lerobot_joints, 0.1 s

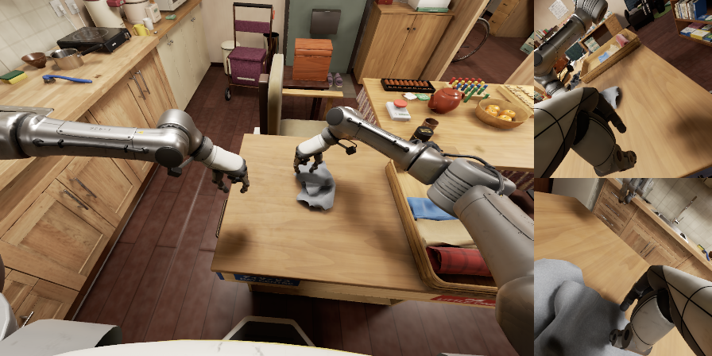R joints 57 34 -55 74 98 -68 -62, 677 -100 24, 0 2 -100, -15 99 2, 19, tips 15 26 134, 16 75 135, 7 47 80, -11 44 71. L joints 67 67 -81 129 84 -39 -13, 500 128 123, 0 0 -100, -7 100 0, 18, tips 15 -27 134, 16 -75 136, 7 -46 80, -11 -44 71. Torso joints 744. Base. Camera 133 6 637, 63 4 -78, 7 -100 0
{"right_j1.pos": 56.8, "right_j2.pos": 34.5, "right_j3.pos": -55.5, "right_j4.pos": 73.7, "right_j5.pos": 97.6, "right_j6.pos": -67.5, "right_j7.pos": -61.6, "right_grip.pos": 18, "right_thumb_x.pos": 14.6, "right_thumb_y.pos": 26.1, "right_thumb_z.pos": 133.9, "right_index_x.pos": 16.0, "right_index_y.pos": 75.0, "right_index_z.pos": 135.0, "right_middle_x.pos": 6.9, "right_middle_y.pos": 47.2, "right_middle_z.pos": 80.4, "right_ring_x.pos": -10.6, "right_ring_y.pos": 43.7, "right_ring_z.pos": 71.5, "left_j1.pos": 67.0, "left_j2.pos": 66.7, "left_j3.pos": -81.3, "left_j4.pos": 128.9, "left_j5.pos": 84.5, "left_j6.pos": -38.8, "left_j7.pos": -13.0, "left_grip.pos": 17, "left_thumb_x.pos": 14.6, "left_thumb_y.pos": -26.7, "left_thumb_z.pos": 134.2, "left_index_x.pos": 16.2, "left_index_y.pos": -75.4, "left_index_z.pos": 135.6, "left_middle_x.pos": 7.1, "left_middle_y.pos": -46.5, "left_middle_z.pos": 79.8, "left_ring_x.pos": -10.7, "left_ring_y.pos": -43.8, "left_ring_z.pos": 71.1, "t1.pos": 743.8, "forward.pos": 0.0, "left.pos": 0.0, "turn_left.pos": 0.0}

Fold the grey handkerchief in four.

{"right_j1.pos": 56.7, "right_j2.pos": 33.8, "right_j3.pos": -55.6, "right_j4.pos": 72.7, "right_j5.pos": 97.6, "right_j6.pos": -67.6, "right_j7.pos": -62.6, "right_grip.pos": 18, "right_thumb_x.pos": 14.3, "right_thumb_y.pos": 25.8, "right_thumb_z.pos": 133.9, "right_index_x.pos": 15.7, "right_index_y.pos": 75.3, "right_index_z.pos": 135.2, "right_middle_x.pos": 6.8, "right_middle_y.pos": 46.8, "right_middle_z.pos": 80.3, "right_ring_x.pos": -10.6, "right_ring_y.pos": 43.7, "right_ring_z.pos": 71.8, "left_j1.pos": 67.0, "left_j2.pos": 66.7, "left_j3.pos": -81.3, "left_j4.pos": 128.9, "left_j5.pos": 84.5, "left_j6.pos": -38.8, "left_j7.pos": -13.0, "left_grip.pos": 17, "left_thumb_x.pos": 14.8, "left_thumb_y.pos": -26.8, "left_thumb_z.pos": 134.2, "left_index_x.pos": 16.1, "left_index_y.pos": -75.4, "left_index_z.pos": 135.7, "left_middle_x.pos": 7.0, "left_middle_y.pos": -46.7, "left_middle_z.pos": 79.7, "left_ring_x.pos": -10.7, "left_ring_y.pos": -43.6, "left_ring_z.pos": 70.9, "t1.pos": 743.9, "forward.pos": 0.0, "left.pos": -0.1, "turn_left.pos": 0.0}
